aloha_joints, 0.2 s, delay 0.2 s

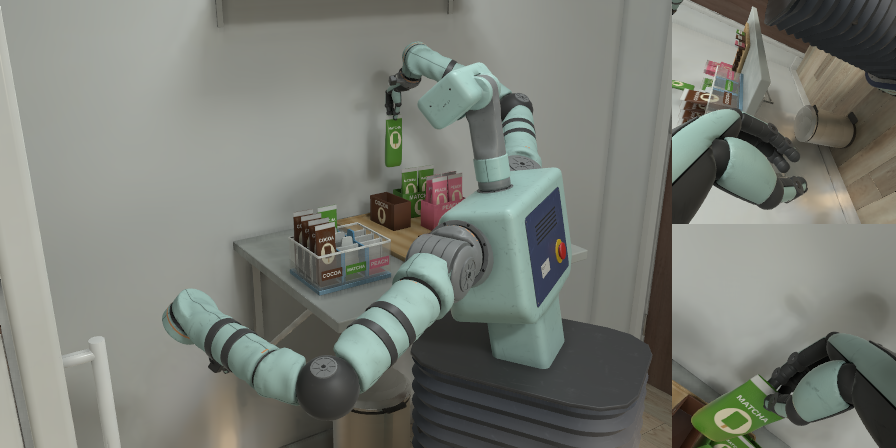R joints 117 97 -79 81 110 -102 73, 544 -521 330, 6 -4 -100, 83 -56 7, 0, tips 13 33 104, 20 44 105, 6 45 105. L joints 13 73 4 100 145 -97 -69, 433 375 21, 32 -16 -93, 23 97 -8, 13, tips 12 -27 104, 21 -53 105, 5 -52 105. Torso joints 183. Base. Camera -340 1252 701, 49 -80 -33, -86 -51 -2
[0.227, 1.271, 0.078, 1.743, 2.538, -1.686, -1.208, 0.17, 0.012, -0.027, 0.104, 0.021, -0.053, 0.105, 0.005, -0.052, 0.105, 2.043, 1.692, -1.372, 1.408, 1.915, -1.775, 1.275, 0.00, 0.013, 0.033, 0.104, 0.020, 0.044, 0.105, 0.006, 0.045, 0.105, 0.183, 0.000, 0.000, 0.000]

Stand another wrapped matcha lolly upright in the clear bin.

[0.227, 1.272, 0.079, 1.743, 2.538, -1.686, -1.208, 0.17, 0.012, -0.027, 0.104, 0.021, -0.053, 0.105, 0.005, -0.053, 0.105, 2.165, 1.643, -1.444, 1.650, 1.999, -1.915, 1.605, 0.00, 0.014, 0.046, 0.099, 0.018, 0.039, 0.103, 0.004, 0.040, 0.102, 0.182, 0.000, 0.000, 0.000]
